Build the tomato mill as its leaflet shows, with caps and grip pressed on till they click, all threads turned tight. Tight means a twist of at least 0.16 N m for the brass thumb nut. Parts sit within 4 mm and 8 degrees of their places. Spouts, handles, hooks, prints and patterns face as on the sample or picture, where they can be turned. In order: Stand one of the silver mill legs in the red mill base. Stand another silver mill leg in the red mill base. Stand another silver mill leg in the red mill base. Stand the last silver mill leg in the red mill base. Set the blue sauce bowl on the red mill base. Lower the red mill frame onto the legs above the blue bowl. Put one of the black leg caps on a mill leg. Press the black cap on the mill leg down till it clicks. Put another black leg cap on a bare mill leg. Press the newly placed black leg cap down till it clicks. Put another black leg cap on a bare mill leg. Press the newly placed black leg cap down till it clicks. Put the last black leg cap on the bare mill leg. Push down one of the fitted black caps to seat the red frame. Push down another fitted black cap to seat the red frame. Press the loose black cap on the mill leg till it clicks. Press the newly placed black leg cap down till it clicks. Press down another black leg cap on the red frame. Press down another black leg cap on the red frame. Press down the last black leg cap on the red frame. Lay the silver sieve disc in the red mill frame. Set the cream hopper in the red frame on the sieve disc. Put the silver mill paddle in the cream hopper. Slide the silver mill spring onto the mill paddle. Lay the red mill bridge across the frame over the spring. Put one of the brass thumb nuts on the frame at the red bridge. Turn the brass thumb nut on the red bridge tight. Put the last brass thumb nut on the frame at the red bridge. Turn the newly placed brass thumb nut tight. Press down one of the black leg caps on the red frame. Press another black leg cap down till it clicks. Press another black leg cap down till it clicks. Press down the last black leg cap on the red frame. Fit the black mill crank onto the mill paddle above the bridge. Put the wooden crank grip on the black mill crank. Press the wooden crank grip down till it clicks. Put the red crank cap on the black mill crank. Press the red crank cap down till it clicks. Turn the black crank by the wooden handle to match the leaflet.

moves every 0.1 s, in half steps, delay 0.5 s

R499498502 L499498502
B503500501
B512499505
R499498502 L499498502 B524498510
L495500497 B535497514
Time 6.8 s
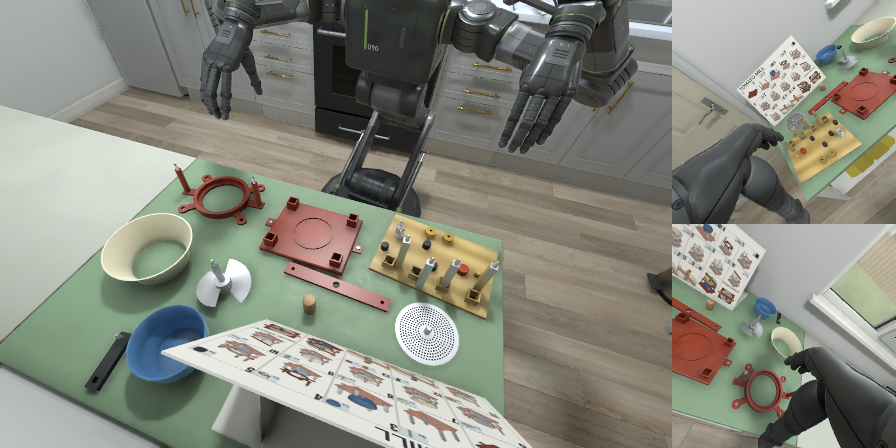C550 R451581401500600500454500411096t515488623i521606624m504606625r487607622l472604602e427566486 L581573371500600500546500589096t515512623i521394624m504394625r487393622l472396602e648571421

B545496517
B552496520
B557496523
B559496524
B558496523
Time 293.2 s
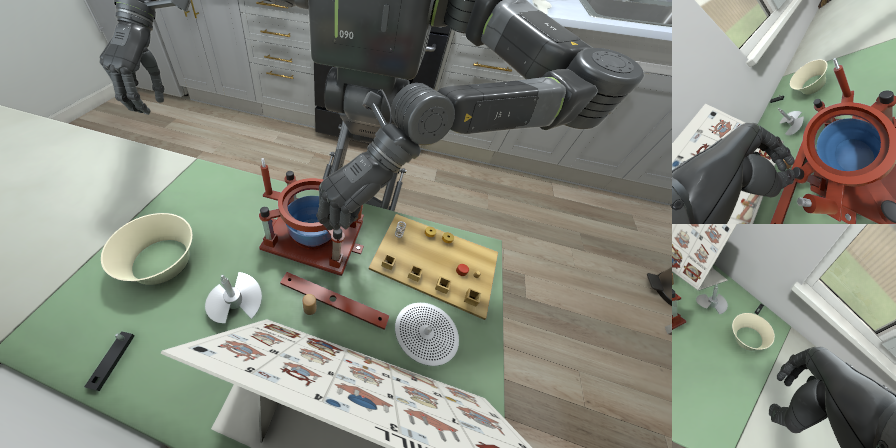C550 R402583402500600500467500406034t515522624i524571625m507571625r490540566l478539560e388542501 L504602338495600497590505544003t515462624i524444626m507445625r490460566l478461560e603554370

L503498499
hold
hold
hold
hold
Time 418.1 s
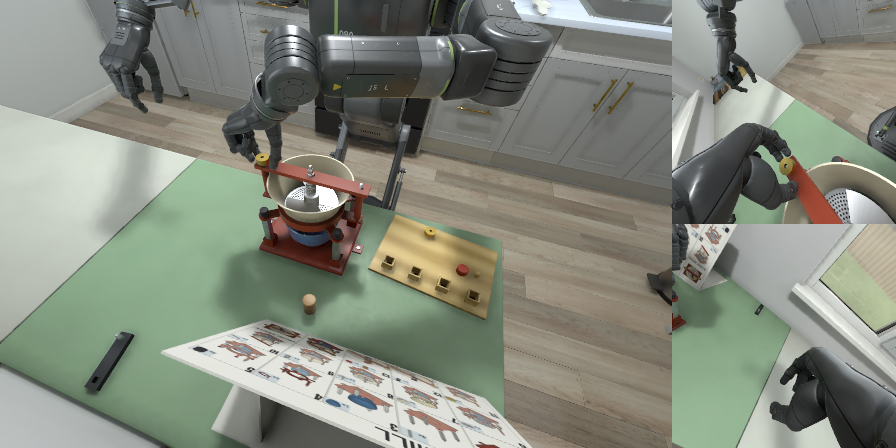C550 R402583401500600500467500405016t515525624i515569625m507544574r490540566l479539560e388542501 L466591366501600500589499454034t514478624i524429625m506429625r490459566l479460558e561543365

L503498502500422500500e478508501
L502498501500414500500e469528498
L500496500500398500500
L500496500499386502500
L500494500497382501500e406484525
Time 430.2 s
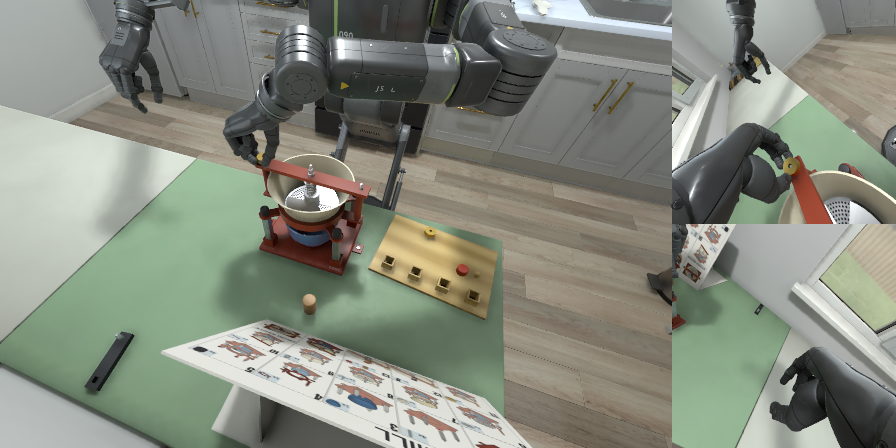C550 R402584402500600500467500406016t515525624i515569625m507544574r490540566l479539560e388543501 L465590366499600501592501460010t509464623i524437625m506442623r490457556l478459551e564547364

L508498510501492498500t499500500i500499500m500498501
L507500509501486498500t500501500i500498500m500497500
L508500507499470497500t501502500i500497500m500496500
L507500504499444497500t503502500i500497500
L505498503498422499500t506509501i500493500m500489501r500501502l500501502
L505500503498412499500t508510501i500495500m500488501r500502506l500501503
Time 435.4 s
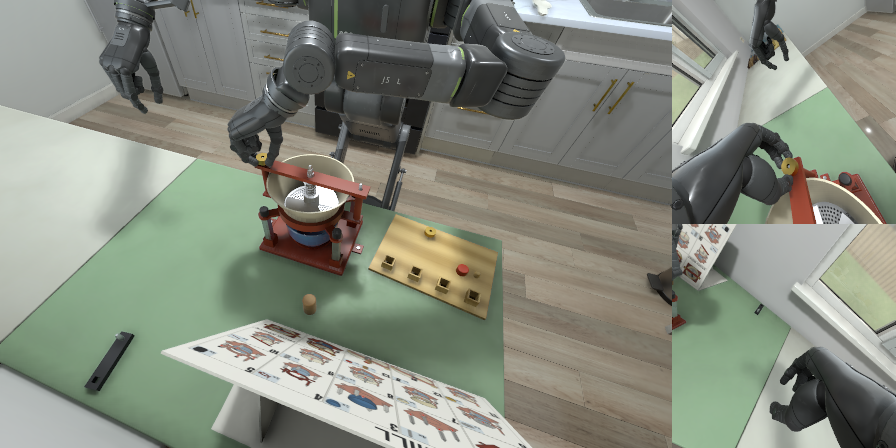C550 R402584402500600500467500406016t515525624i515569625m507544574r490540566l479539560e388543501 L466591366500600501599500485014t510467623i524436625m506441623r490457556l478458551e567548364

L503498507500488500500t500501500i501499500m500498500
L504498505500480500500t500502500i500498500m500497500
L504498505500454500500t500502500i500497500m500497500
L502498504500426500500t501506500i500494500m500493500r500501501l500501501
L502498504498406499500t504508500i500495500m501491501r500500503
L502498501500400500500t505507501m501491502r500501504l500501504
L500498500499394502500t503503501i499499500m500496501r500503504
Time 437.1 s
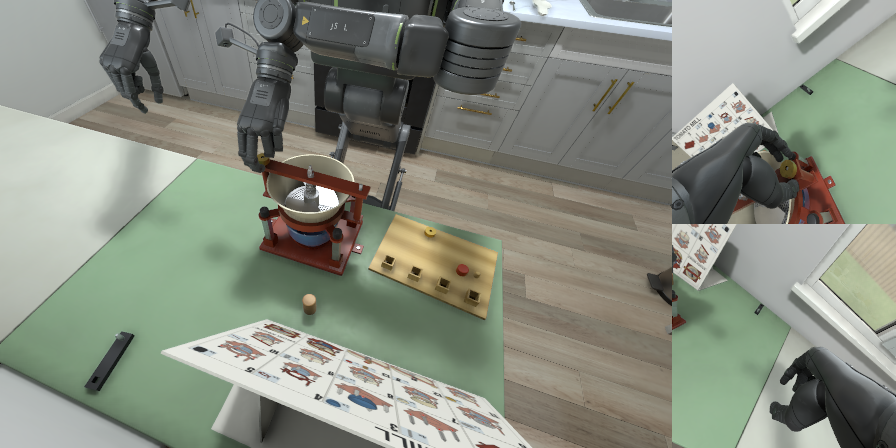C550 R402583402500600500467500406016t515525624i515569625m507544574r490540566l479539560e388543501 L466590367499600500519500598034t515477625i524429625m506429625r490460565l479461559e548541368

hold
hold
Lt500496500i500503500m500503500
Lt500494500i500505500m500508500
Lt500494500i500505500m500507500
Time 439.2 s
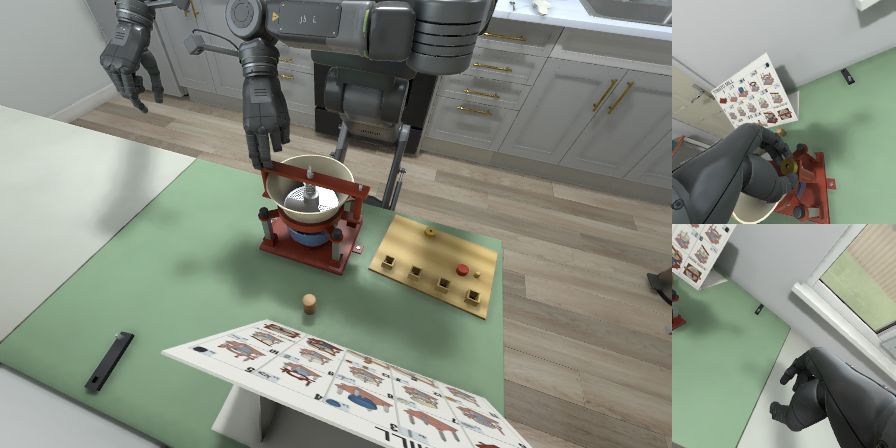C550 R402583402500600500467500405016t515525624i515569625m507544574r490540566l479539560e388543501 L467591367500600500489500599016t519469624i524435626m506440624r490460560l479460554e539537372

L499498502t498486495i498514496r499499499
Lt500487496i499513496r500498499
Lt500488497i499512497
L499498502502528501500i499510497
L496498502502570501500t500489497i498509498m500499501
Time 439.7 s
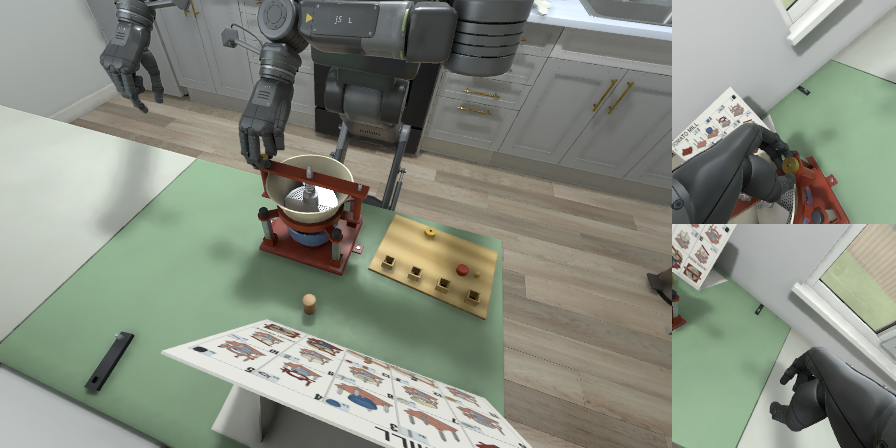C550 R402583402500600500467500405016t515525624i515569625m507544574r490540566l479539560e388543501 L467591367500600500535500594013t514467624i524434626m506443623r490459557l478459551e552535367

L496498502502602501500t500490497m501498501e575510484
L497498505502614501500t502494498i499507498m501497501
L500498504501608503500t504498499i500506498m500499500r500500501l500500501e555500494
L500498504501600503500t504498500i500505499m500499501r500501502l501500502
L500498504501592503500t502495499i499507498m500501500r500502503l501501503
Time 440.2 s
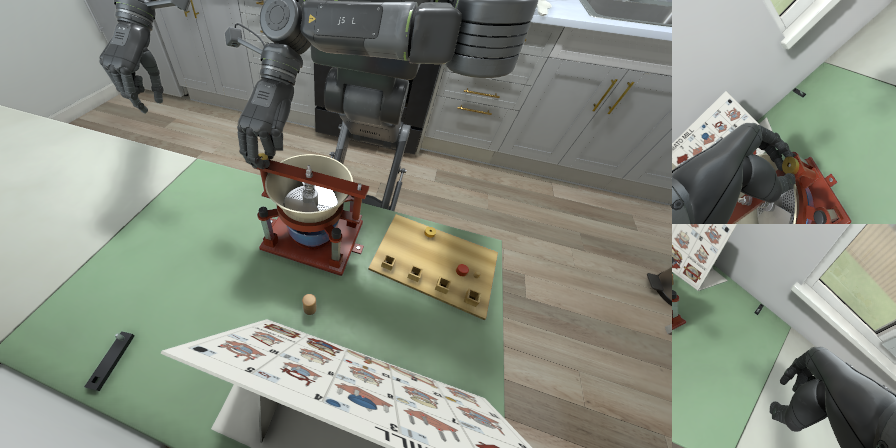C550 R402583402500600500467500406016t515525624i515569625m507544574r490540566l479539560e388543501 L467591366501600500544500590013t514467624i524435626m506443623r490457556l478458551e553535367

L502498504500590500500t502490498i499508498m500505499r500501502
L503500502500588500500t501485496i499510497m500507497l500500501
L503500502500594500500t500486496i499509497m500505497r500499498l500499499e463566503
L502500504500602500500t500489497i499508498m500503498l500499498
L503498507502600501500t500492498i499507498m500500499
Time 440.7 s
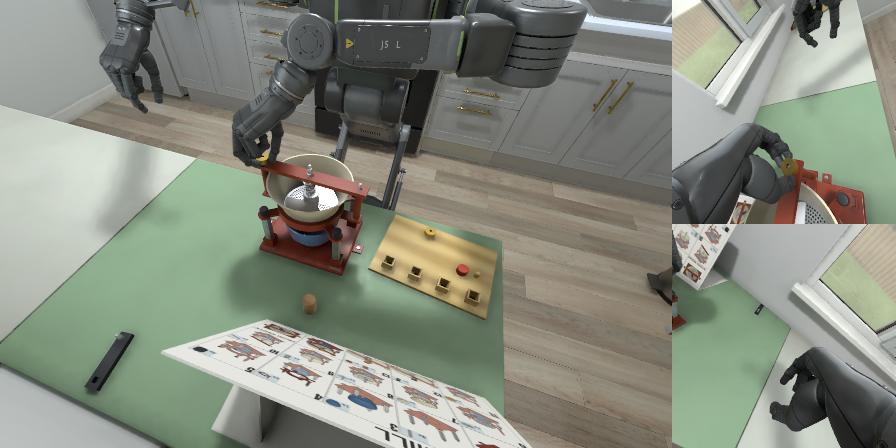C550 R402583402500600500467500406016t515525624i515569625m507544574r490540566l479539560e388543501 L466590366500600500597500524018t514470624i524435626m506439625r490457557l478459552e568537364

L505498508502568501500t498493498m500499500
L505498508500532500500t497491497i498509497
Lm500501500r500499499
Lt497487496i498509497m500502499
Lt498483495i499511497m500504499
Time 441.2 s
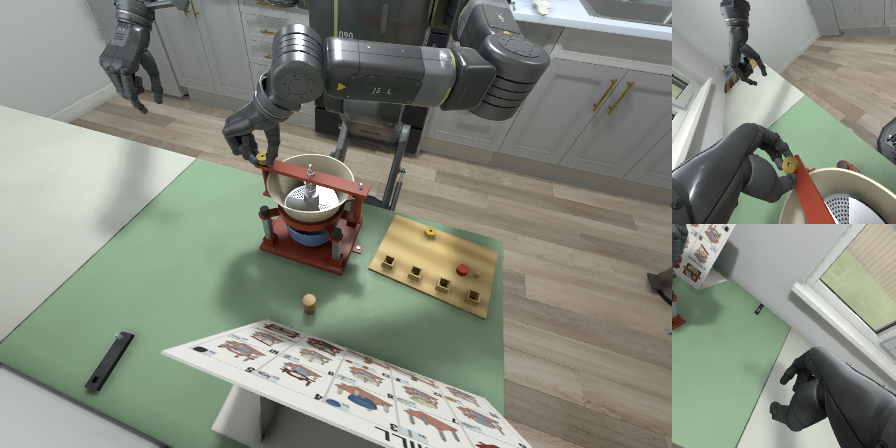C550 R402584401500600500467500406016t515525624i515569625m507544574r490540566l479539560e388543501 L466590366500600500587500450014t517468624i524435626m506443623r490457557l478458552e563549365

L506498501498522499500t498482494m500505498
L505498503498556499500
L503500502500584500500t498483495
L504500505501594498500t499485495i497512496e394466537
L507498504499574497500t502487496m501502499
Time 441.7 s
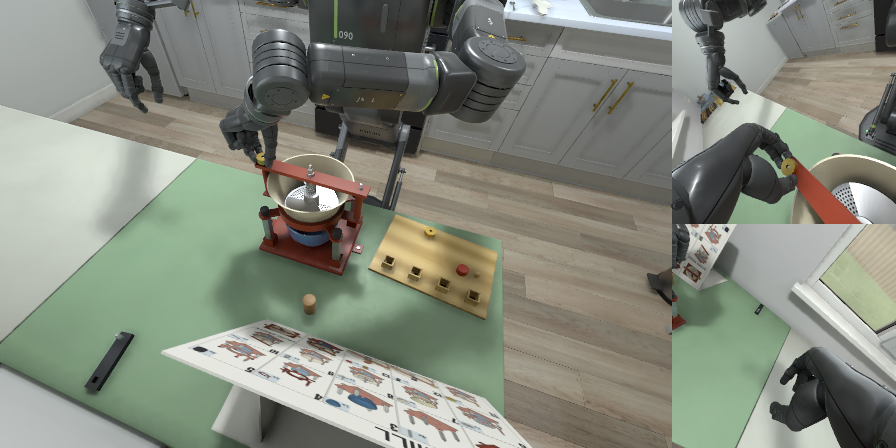C550 R402583402500600500467500406016t515525624i515569625m507544574r490540566l479539560e388543501 L466590367499600500574501432017t516470625i524435625m506441624r490457556l478458551e556551366

L510498503498540499500t501488496i498510497m501499500e452470518
L511498502498514499500m501497501
Lt502489497i499512497
Lt505490498i499511497m500499501
Lm500502500
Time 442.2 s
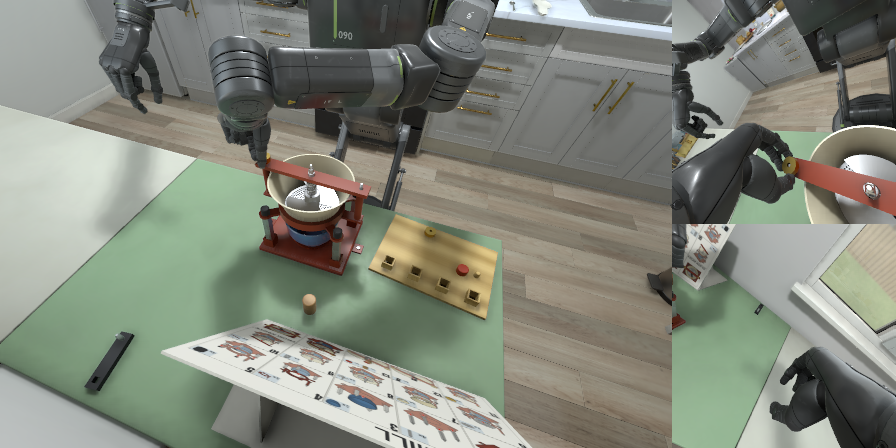C550 R401584402500600500467500406016t515525624i515569625m507544574r490540566l479539560e388543501 L465590367499600501530501405012t514468624i524435626m505445622r490457556l478458551e542549370

L509500501499498497500t503495499i500504499m500501500
L509500501499496497500t500499500i500499500m500500499
L510500499499492497500t500500499i500498500m500498500
L509500501498484499500t501501499i500498500m500497500
L507500500498458499500t502501499i500497500m500497500
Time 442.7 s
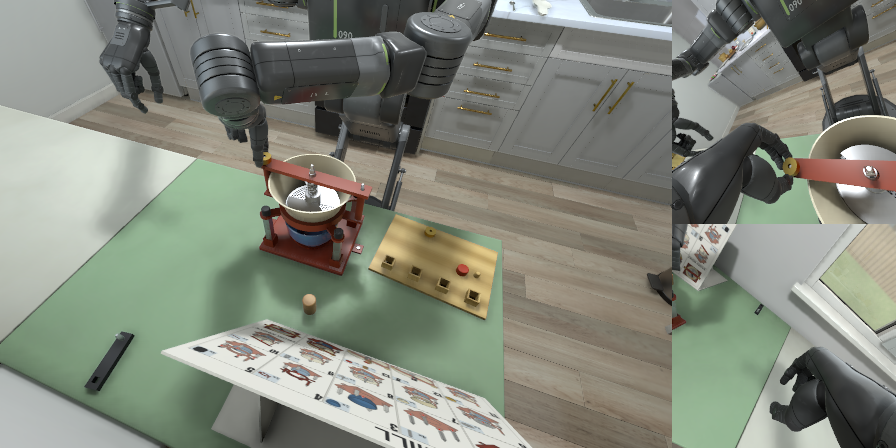C550 R402583402500600500467500406016t515525624i515569625m507544574r490540566l479539560e388543501 L465590367499600501520501402012t511467624i523437625m506443623r490457556l478458551e537545373

L507500500498424499500t502502500i500496500m500497500
L507498497500396500500t505507501i500493500m500489501r500500503l500501503e609498463
L505498499500386500500t505509501i500496500m500488501r500502506
L504496500500390500500t505507501m500489501r500504505l501503504
L502496504499396502500t502503501i501500500m500497501r500502505l501501505e574448489
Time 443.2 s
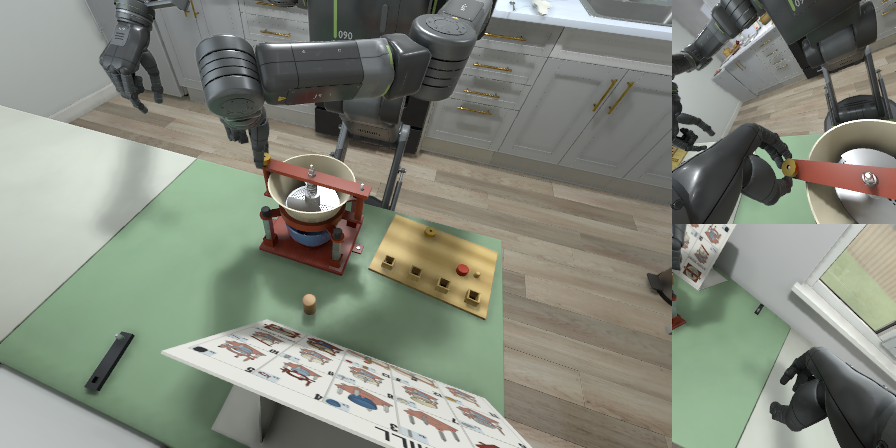C550 R402584402500600500467500406016t515525624i515569625m507544574r490540566l479539560e388543501 L466590367500600500527500404017t509470623i523435625m506441624r490457556l478458551e539546372

L501498503501402503500t501500500r499500503
L503498502501410503500t500499500r500499503e530418504
L503498502502414501500m500501500r500500502l500500502
L503498502500416500500e494442510
L501498503500414500500r500501501e486488503
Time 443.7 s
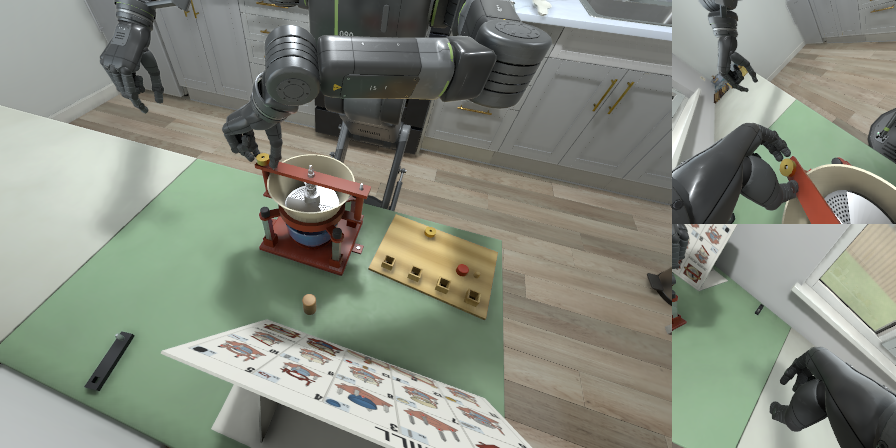C550 R402583402500600500467500405016t515525624i515569625m507544574r490540566l479539560e388543501 L466591367501600500589499455036t515478624i523429625m506427625r490459561l479461555e561544365

L502498501499412502500e478522498
L501498498499404502500
L501498498499394502500
L500496500500388500500
L500496500500386500500e406490525
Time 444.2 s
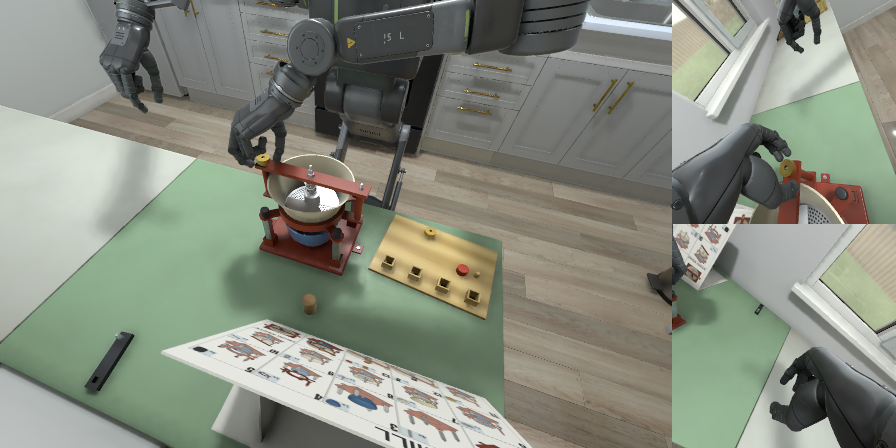C550 R402583402500600500467500406016t515525624i515569625m507544574r490540566l479539560e388543501 L466591367501600500597499525034t515478624i524429625m506428625r490459565l479461559e567527366

L502496501500384500500
L502496501498384499500e400524534
L503498502501386498500
L503500502501388498500
L503500502501420498500e435514534
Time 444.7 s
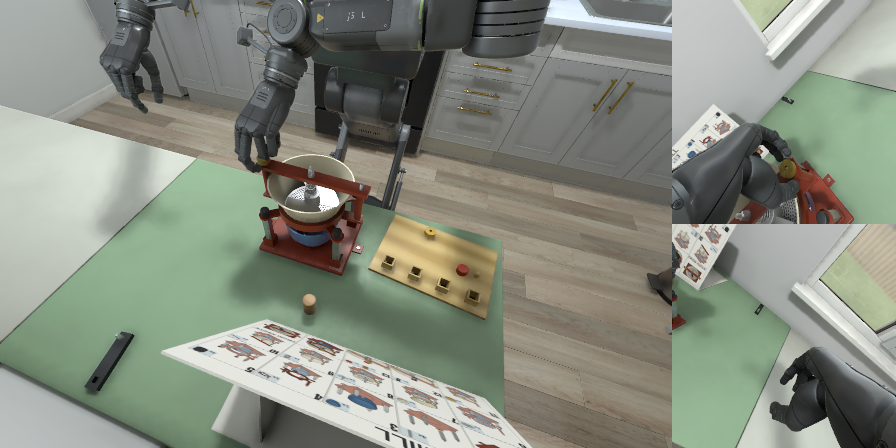C550 R402583402500600500467500406016t515525624i515569625m507544574r490540566l479539560e388542501 L466591367500600500546500589034t515478624i524429625m506428625r490460566l479461559e556529367

L502498504498462499500
L504498500500490500500
hold
hold
Lt500496500i500505500m500504500
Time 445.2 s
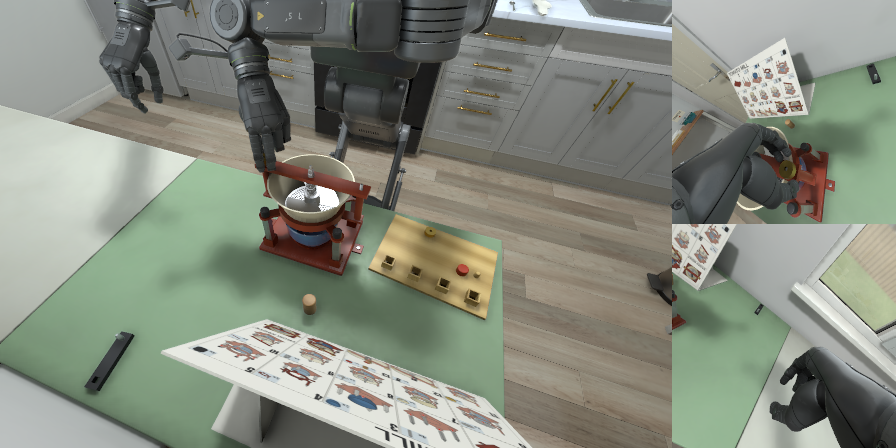C550 R402583402500600500467500406016t515525624i515569625m507544574r490540566l479539560e388542501 L466591367500600500456500590034t515478624i524429625m506428625r490460566l479461559e534534375

Lt500490500m500510500
Lt500495500i500505500m500505500
Lt500496500i500505500m500505500
Lt500500499i500503500m500501500
Lt500494498i499502499m500504499
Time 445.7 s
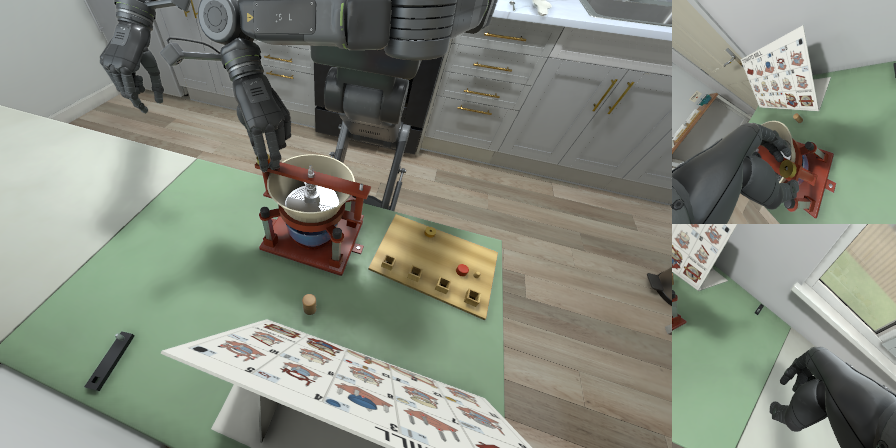C550 R402583402500600500467500405016t515525624i515569625m507544574r490540566l479539560e388542501 L466591367500600500448500585034t515478624i524429625m506429625r490460566l479461559e531534377

Lt501487496i499504498m500506497r500500497l500500497
Lt502482495i499506498m499508497l501500497
L503498502500516500500r500500497
L503496499500556500500t501485496i499506498r500500497l501499498
L503496499500594500500i499507498l500500498
L504498500500614500500r500500497l500500498
